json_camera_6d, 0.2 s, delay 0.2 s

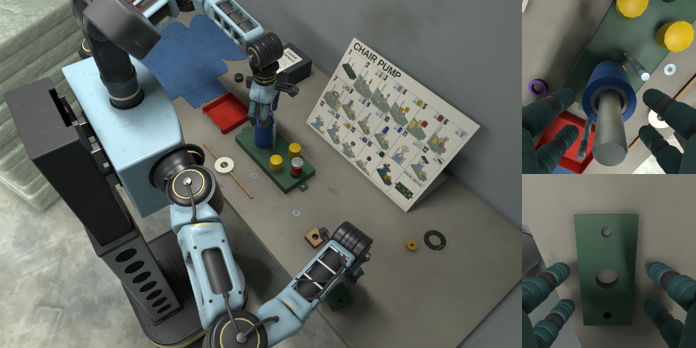R 177 260 983, -1 55 83, 91 -34 24, 64, tips 19 -40 131, 19 40 131, -19 40 131, -19 -40 131. L 9 -169 1126, 0 55 84, -33 79 -52, 56, tips 19 36 131, 19 -36 131, -19 -36 131, -19 36 131. Base. Camera 999, 0 -55 -83
{"right": {"position": [0.177, 0.260, 0.983], "rotation": [-0.417, -0.758, 0.501, 0.909, -0.345, 0.236], "gripper": 0.064, "thumb": [0.019, -0.040, 0.131], "index": [0.019, 0.040, 0.131], "middle": [-0.019, 0.040, 0.131], "ring": [-0.019, -0.040, 0.131]}, "left": {"position": [0.009, -0.169, 1.126], "rotation": [0.945, 0.272, -0.180, -0.326, 0.790, -0.519], "gripper": 0.056, "thumb": [0.019, 0.036, 0.131], "index": [0.019, -0.036, 0.131], "middle": [-0.019, -0.036, 0.131], "ring": [-0.019, 0.036, 0.131]}, "base": [0.000, 0.000, 0.000]}

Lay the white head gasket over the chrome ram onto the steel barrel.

{"right": {"position": [0.177, 0.260, 0.983], "rotation": [-0.417, -0.758, 0.501, 0.909, -0.345, 0.235], "gripper": 0.064, "thumb": [0.019, -0.041, 0.131], "index": [0.019, 0.040, 0.131], "middle": [-0.019, 0.040, 0.131], "ring": [-0.019, -0.040, 0.131]}, "left": {"position": [-0.014, -0.204, 1.078], "rotation": [0.936, 0.293, -0.194, -0.352, 0.782, -0.514], "gripper": 0.058, "thumb": [0.019, 0.036, 0.131], "index": [0.019, -0.037, 0.131], "middle": [-0.019, -0.037, 0.131], "ring": [-0.019, 0.037, 0.131]}, "base": [0.000, 0.000, 0.000]}
